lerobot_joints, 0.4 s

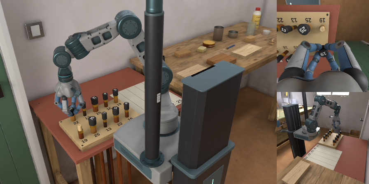R joints 36 -100 21 98 1 61 19, 371 258 148, 1 0 -100, 72 69 1, 21, tips 0 -17 157, 19 0 157, 0 24 157, -21 0 156. Torso joints 573. Base. Camera -580 645 827, 66 -54 -51, -64 -77 -2
{"j1.pos": 36.3, "j2.pos": -100.3, "j3.pos": 21.2, "j4.pos": 97.8, "j5.pos": 0.9, "j6.pos": 60.7, "j7.pos": 19.5, "grip.pos": 13, "thumb_x.pos": 0.0, "thumb_y.pos": -16.9, "thumb_z.pos": 156.7, "index_x.pos": 19.4, "index_y.pos": 0.0, "index_z.pos": 156.8, "middle_x.pos": 0.0, "middle_y.pos": 23.5, "middle_z.pos": 157.0, "ring_x.pos": -21.0, "ring_y.pos": 0.0, "ring_z.pos": 156.4, "t1.pos": 573.0, "forward.pos": 0.0, "left.pos": 0.0, "turn_left.pos": 0.0}

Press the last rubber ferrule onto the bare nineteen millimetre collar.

{"j1.pos": 39.6, "j2.pos": -110.4, "j3.pos": 20.0, "j4.pos": 102.3, "j5.pos": 0.1, "j6.pos": 57.8, "j7.pos": 26.9, "grip.pos": 4, "thumb_x.pos": 0.0, "thumb_y.pos": 3.3, "thumb_z.pos": 145.4, "index_x.pos": -11.4, "index_y.pos": 0.0, "index_z.pos": 136.9, "middle_x.pos": 0.0, "middle_y.pos": -9.2, "middle_z.pos": 137.1, "ring_x.pos": 7.3, "ring_y.pos": 0.0, "ring_z.pos": 139.0, "t1.pos": 573.1, "forward.pos": 0.0, "left.pos": 0.1, "turn_left.pos": 0.0}
